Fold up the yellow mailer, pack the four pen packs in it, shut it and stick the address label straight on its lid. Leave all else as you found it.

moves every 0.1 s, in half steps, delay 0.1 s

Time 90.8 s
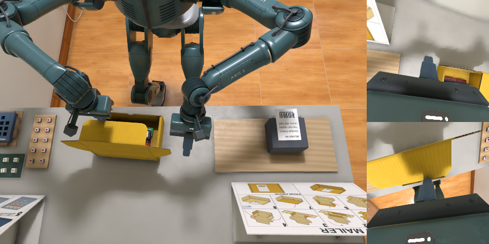C571 R430688315500600500400500509000e376640367 L494700290486581444401490510000e564647361

R426462466470500498500
R401490473464502498500e413502553
R395506478466502496500e407514561
R395518482466500496500e406528565
R397524479464502496500
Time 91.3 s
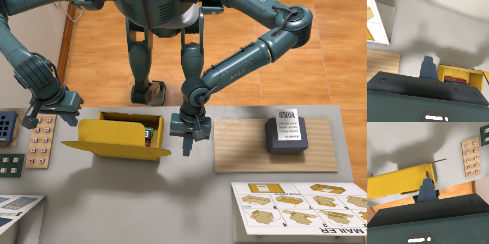C571 R411679307501597476401504510000e362638377 L494700290486581444401490510000e564647361

R410542467460504496500 L488500501
R428562460458504496500 L478500503
R460578470468502498500 L472502503
R487582483482500499500 L474502501
R500558492492500500500 L484500501
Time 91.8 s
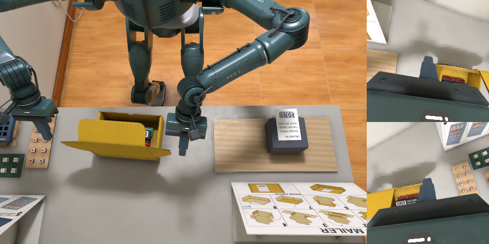C571 R389693300503584445401510510000e344651391 L490700290486581444401490510000e562647360

R500530496 L492500500
R502510500498500500500
L500500500
hold
hold
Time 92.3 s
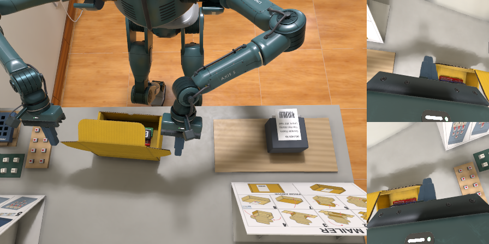C571 R390701299503581442401510509000e343655391 L487700291486581444401490510000e560646359

R512498501 L488500503
R524498503 L476500507
R524500501 L478500507
R514500501e506490494 L486500503
R508500504 L494500506
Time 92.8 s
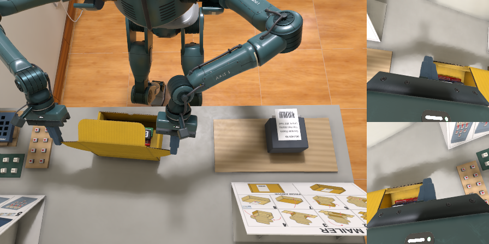C571 R393701299503581442401510509000e344654389 L484700292486581444401490509000e558646357

R507500510 L493500512
R509502521 L495500522
R510502531504500498500 L494502532504502502500
R518504541522498497500 L490504544522504499500e496490502
R524506545536494496500 L485504547538504498500e484488495
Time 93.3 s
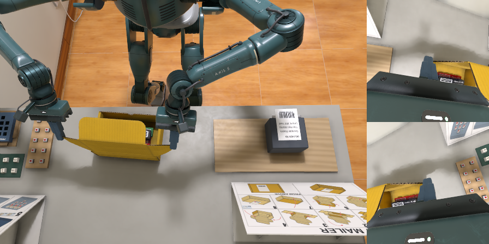C571 R394701304502583444401510511000e343653391 L484700297487583445401490509000e558646358

R520504531528494495500 L486504533530504500500e484496493
L491502516e494500498
R506502502504498498500
hold
hold
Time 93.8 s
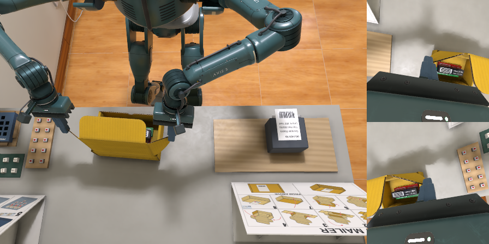C571 R397701309505591458401510510000e345651389 L482701302487591460401490509000e556644358

R515504511522498497500 L487504513522504499500
R529504524542496496500 L477504527542506496500
R539504526548494495500 L466504532548506497500
R543504522544494494500 L462506530544506496500
R543504516534496496500 L459504524534504498500
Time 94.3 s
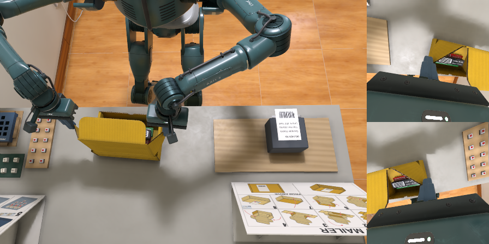C571 R403702313508598484401510510000e350650382 L477701307489598486401490509000e550645354

R543504512524496497500 L457506520524502499500
R541514514e523496479 L461514522514502501500
R537524520504500498500 L467524526
R525532527 L480532531
R512538533 L494538534e510502503
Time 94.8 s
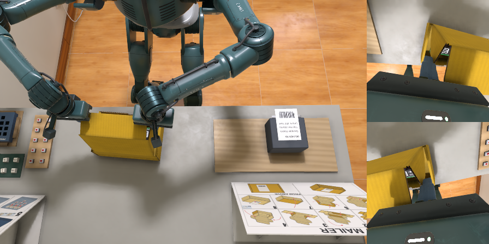C571 R413705318510599499401510510000e358649375 L468704314490599501401489510000e540648350

R504538534 L502538534e514502503
R502540532500500500500 L504538534498500500500
R501540526494500502500 L503538526492498502500
R499540520486502501500 L503538520486498501500
R499536514480502501500 L501532512482498501500
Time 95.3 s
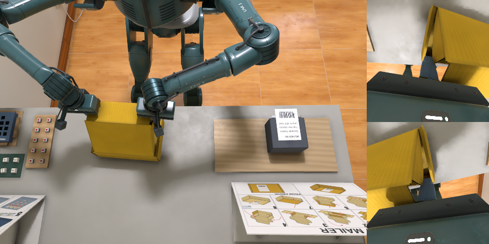C571 R414715326510599495401510509000e354652378 L468714322489599497401489509000e544649351

R500532508478502501500 L500528508480498501500
R500528504480502503500 L500526504480498503500
R500524504482502501500 L502524504482498503500
R494520506486502501500 L508522504486498501500
R488516505490502499500 L512522505490500501500
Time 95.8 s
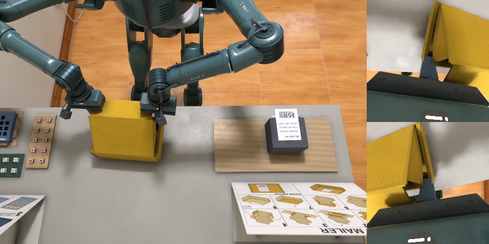C571 R414722328508597477401510510000e349655382 L469721324488597479401490509000e546649351

R492508504 L510526503494500502500
R496496502498502500500 L506528500e500508498
R490466507502518498500e495480514 L504520498e496502498
R479438515506538494500e489472525 L504518498
R473434517506558492500e489472527
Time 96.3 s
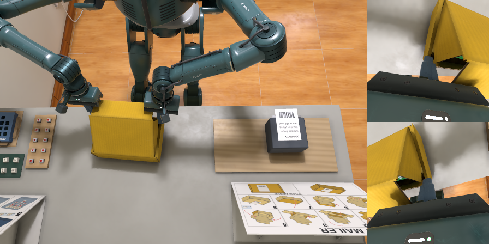C571 R411717331506596474404513523000e346653387 L470725325486596474401489510000e548649352

R473448515504572492500e493476522
R473456515504580492500
R475460513504574492500
R486474507502548494500
hold
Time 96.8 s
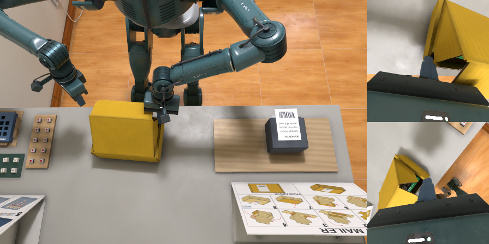C571 R404705335498597475434517573000e344648391 L470725325486596474401488510000e548649352

hold
hold
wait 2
R500502496
hold
hold
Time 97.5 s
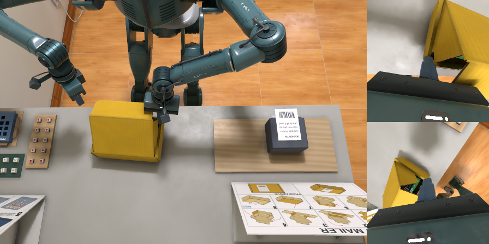C571 R404705335498597476436518575000e344648391 L470725325486596474401488510000e548649352

hold
R515482491498530492540
R527462485497562486540
R535454480495574482540e529466480
R541458478493572482540e533462478
R560472473493562484540
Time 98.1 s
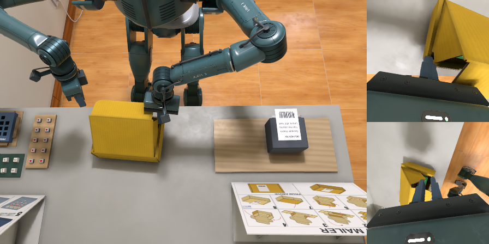C571 R410698332498596473474525593024e350642387 L470725325486596474401488510000e548649352

R574490468493548488539
R568520464494532492500
R550542463496520494500
R525556473498510496500
R509554484
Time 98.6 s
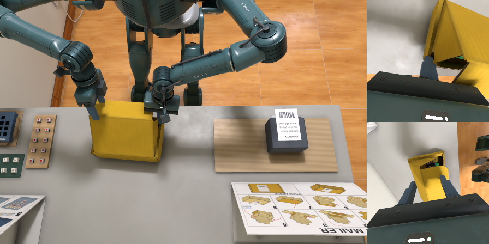C571 R425699324497595470508530595065e361640376 L470725325486596474401488510000e548649352

R501550488
R499544486
R497540484e502512492
R497536484
R499532486
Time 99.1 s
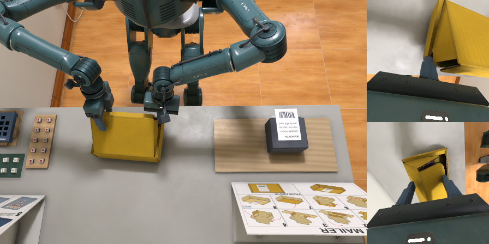C571 R426711321497595470509531595068e363645373 L470725325486596474401488510000e548649352

R499528490
R498530496
R500532502
R500534504
R500534508
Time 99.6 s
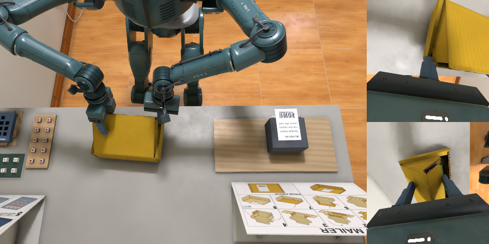C571 R426717319497595468509532594069e363647371 L470725325486596474401488510000e548649352

R501524520508500498500
R501518528514500499500
R501512524
R503514516510498501500
hold
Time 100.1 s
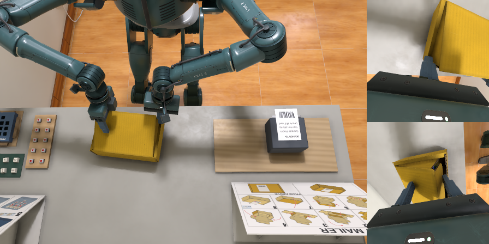C571 R426720323497596471510529595071e362648371 L470725325486596474401489510000e548649352

hold
R503520518520500497505
R505526526530504498500
R503532522536504496500
R503538522538500496500 L504512498504500496500
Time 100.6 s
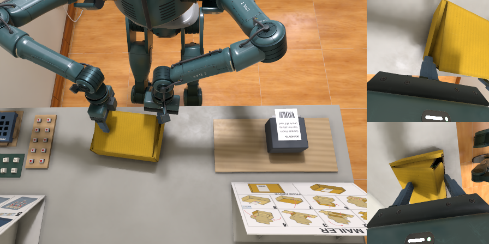C571 R426720324498598479513521597078e363649371 L471725325486596474401489510000e548649352

R501542520536498498500 L512482499509504490500
R501546518532498498500 L528450499513508487500
R502528506 L562440499507516486500
R500512504 L600456503499524486500e576482544
R500512504 L620472502497528486500e593490557
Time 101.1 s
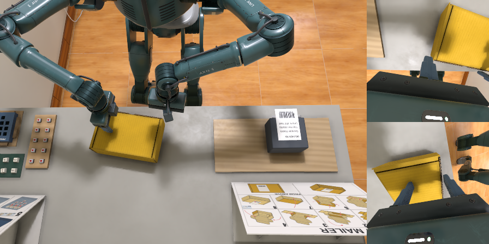C571 R426726326500600498513502599076e365654368 L483715325494597479402499521000e557645358

R500506502 L624476501495530486500e593500565
R492470496e502482504 L624478503495530486500e590508571
R481432483e499468510 L622478502495530484500
R462422458 L624482511489534481500
R441442439 L621490518483536481500
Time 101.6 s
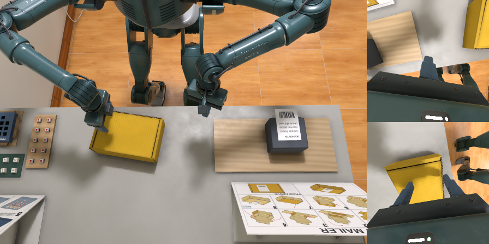C571 R422716322500600499513501599076e364649370 L516709326500596473413513547000e581648377

R430456426 L621500526477538479500
R434462430 L616506532473540477500
R458476458 L616506534471542476500
R485492485 L616506534471542476500
L616506536471540476500e511628673
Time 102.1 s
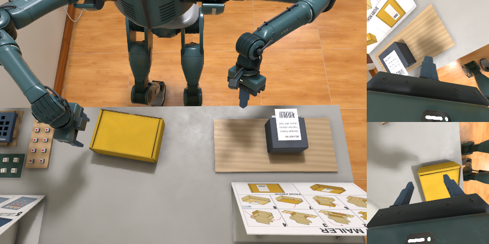C571 R409708309501600500513500599076e364649370 L544709333503588453437538567000e597665405

L614510536471540474500e479626669
L607522530466542468500e451612666
L599534523458542462500e430588658
L585540519456538460500
L569540516458532460500e438510609
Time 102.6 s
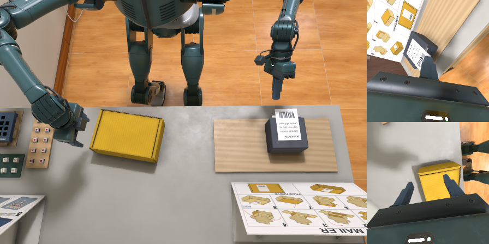C571 R409708309500600500513500599076e364649370 L572715341502567426478572565000e591695449

L544528510471520472500e469480564
L522512505487510485500e490478530
L506504500e502484508
Le502494502
L500500500
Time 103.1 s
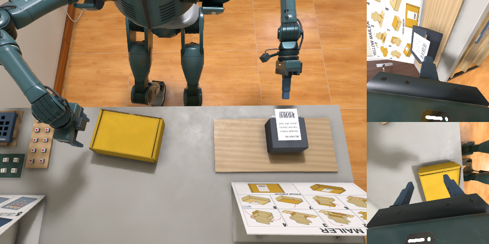C571 R409708309500600500513500599076e364649370 L580720343501553415500585553000e583693464

hold
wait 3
R500498502 L500500500498500500500
hold
R500500500
hold
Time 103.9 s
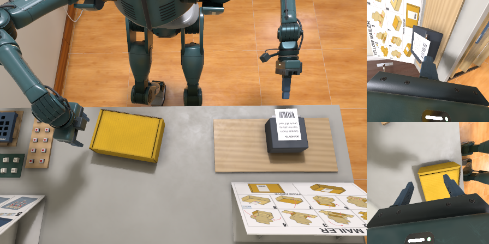C571 R409707310500600500513500599076e364649370 L580720343501553415499585553000e583693465

hold
L500500500500500500530
hold
hold
hold
hold
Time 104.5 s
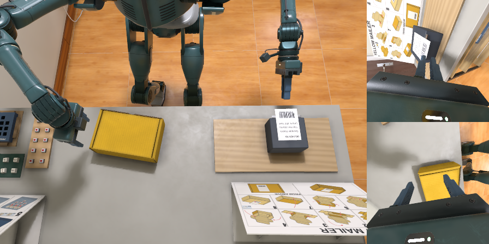C571 R409708309500600500513500599076e364649370 L580720343501553415499585553021e583693465

hold
L501504490
L501508472
L502510462500502500500
L502508464
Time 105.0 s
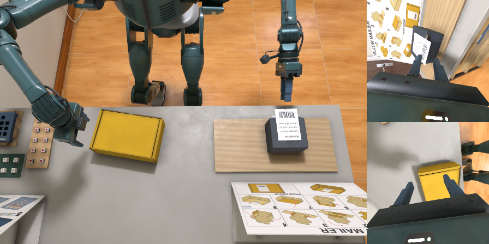C571 R409708309500600500513500599076e364649370 L580721339501553415499585553030e586694460

L502504470e516506469
L501500474e511508473
L501500480
hold
hold
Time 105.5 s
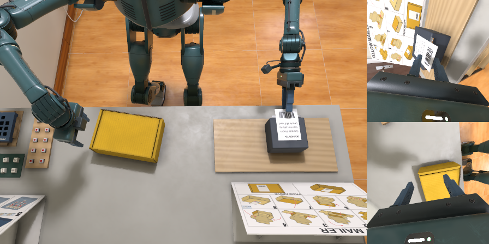C571 R409708309500600500513500599076e364649370 L581722332501553415500585553030e589695453

hold
R500500500500500500460 L500500500500500500470
R500500500500500500460
R500500500500500500460
R500500500500500500460
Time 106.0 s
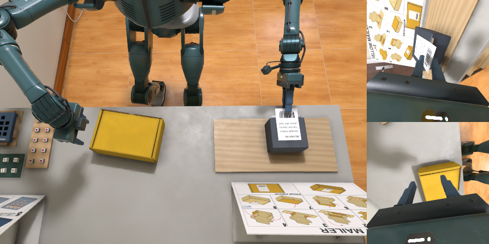C571 R409708309500600500513500599058e364649370 L581722332501553415500585553015e589695453

R500500500500500500460
R500500500500500500460
R500500500500500500465
hold
hold
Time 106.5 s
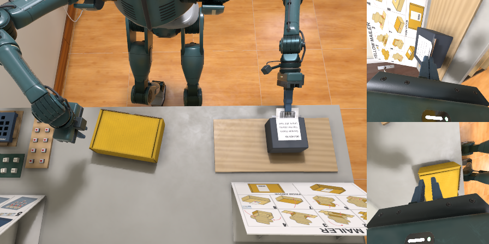C571 R409708309500600500513500599013e364649370 L581720331501551414500586551000e588695453

hold
hold
hold
L500502506
L499492510
L499476516506500500500
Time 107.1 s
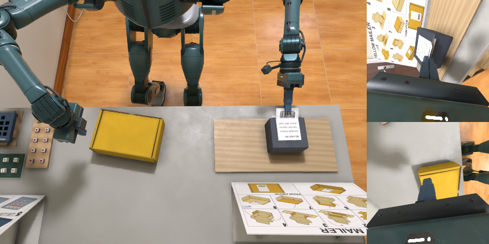C571 R409708309500600500513500599000e364649370 L581720331501551414500586551000e588695454

L499462520506500500500e499488510
L499454516510500501500e504486498
L501442512516500501500e513480485
L488436503520500501500
L464436490522502501500
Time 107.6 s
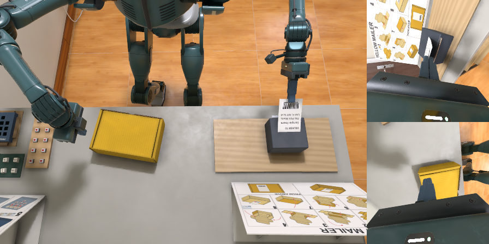C571 R409707309500600500513500599000e364649370 L580708336501559420499580559000e589691454

L437452473518504499500
L416474456
L405492447502504500500
L399496445
L399496447500504500500
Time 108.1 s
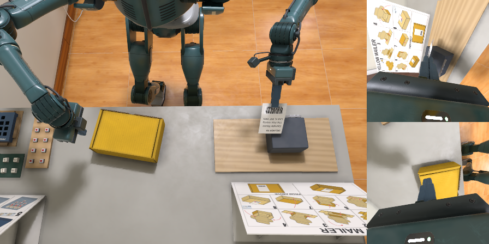C571 R409708309500600500513500599000e364649370 L561700326498567426501574567000e598679433

L399496447500506500500
L401496447
L401496447502504502500
L396496450500506500500e462444382
L394496456
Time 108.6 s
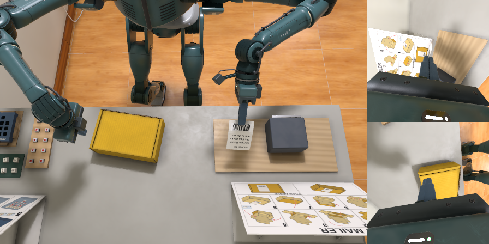C571 R409708309500600500513500599000e364649370 L531699311495568427504573568000e594663395

L391496472496504500500
L388502494496506502500
L389506510494506502500
L387506518492504502500e430478418
L387506518492504502500e420478420
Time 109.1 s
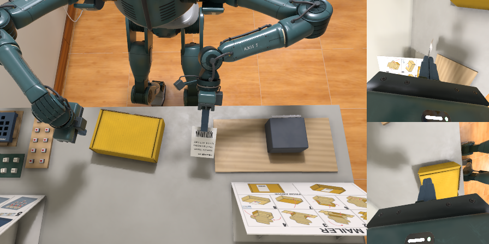C571 R409707309500600500513500599000e364649370 L505699309493565424507576565000e582656375

L387506518494504502500e410482423
L387506518494506502500e402490429
L387506518492506502500e395494436
L387506518492504502500e389500442
L389506518492504502500e384498454
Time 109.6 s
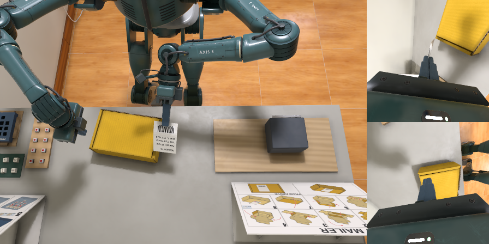C571 R409707309500600500513500599000e364649370 L474700314489560420508580559000e557652355

L389506518494504502500
L389506518492506502500
L391508516
L397514513494504502500
L421514510
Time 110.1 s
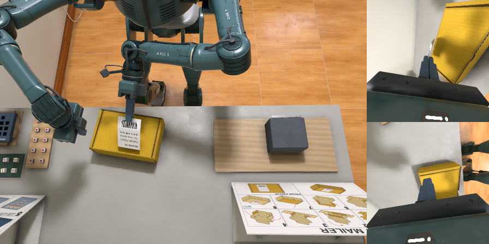C571 R409708309500600500513500599000e364649370 L445702318486555417509584554000e527653346

L456510506498502500500
L484504501
hold
hold
hold
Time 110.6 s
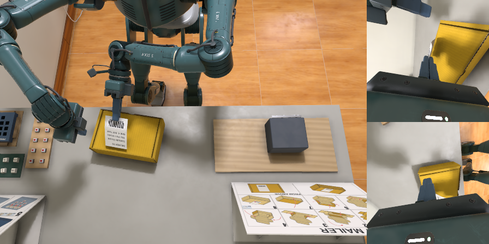C571 R409707309500600500513500599000e364649370 L436704319485553417510585552000e515656346

hold
L500512500e498500500
L500522500e494504500
L500526502
R506504498502500500500 L500526504
R535516488510504499500 L501528510
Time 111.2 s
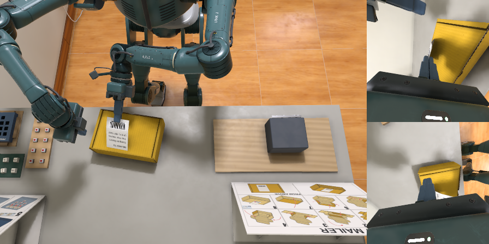C571 R409708309500600500513500599000e364649370 L436709320485553417510585552000e514657346

R569530476518508497500 L503530514
R589540477516508499500 L503534518
R591542487510504501500 L503534518
R576544498500502500500 L503532516
R556548503494502500500 L503530512
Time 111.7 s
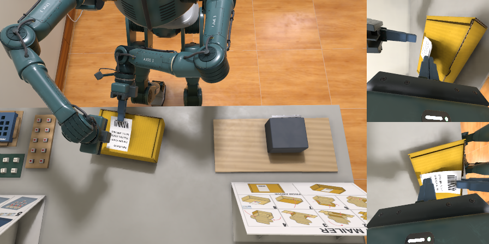C571 R428716305501599511518489598000e380654360 L437717324484553417510585552000e512662345

R530550506e512514493 L501524510
R512546503e506512496 L500520506
R502528502 L500510504
hold
R500510500
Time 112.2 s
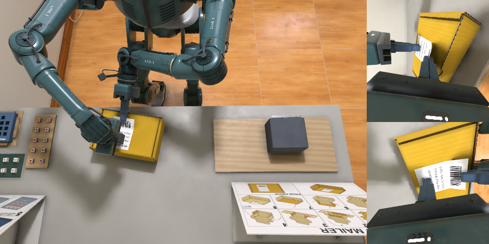C571 R434726306502600508518492598000e385657357 L437722325485553416510585552000e511666345

hold
L500500500500500500510
L500498502
L500494504
L501492514
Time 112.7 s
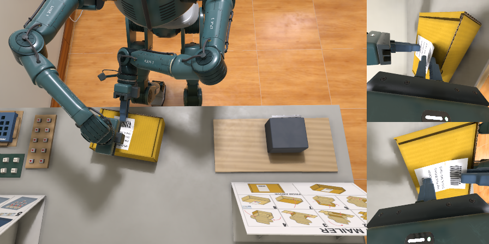C571 R434726306502600508518492598000e385658357 L437722325485553416510585552010e511666345

L505492526
L506496530e492494502
L513498529e498492500
L547488517504496500500e534486498
R500508502 L584476496510490503500e580478496
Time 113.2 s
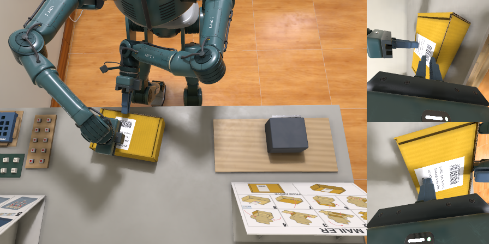C571 R434726306502600508518492598000e385657357 L440720332485553417510585552010e510665345

R500496504 L601470477520480503500e604476499
R501484512 L602470463530470504500e606478508
R504484530 L598472457536462504500e601482513
R506496544 L598468457538460504500e595486519
R504514532 L596468457538462504500e585488523
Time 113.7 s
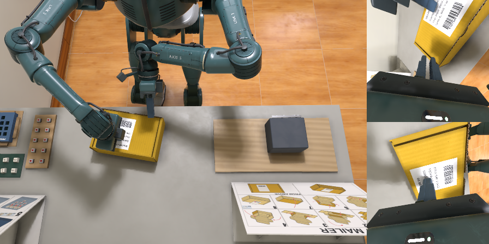C571 R434723310502600508518491598000e383656358 L466713325501571430492570571010e535659346

R501524512 L596470459538462504500e575486526
R502504506 L594470459538460504500
R501482512 L588470463534464504500
R504484530 L555480477522478503500
R508496542 L520492493508492500500
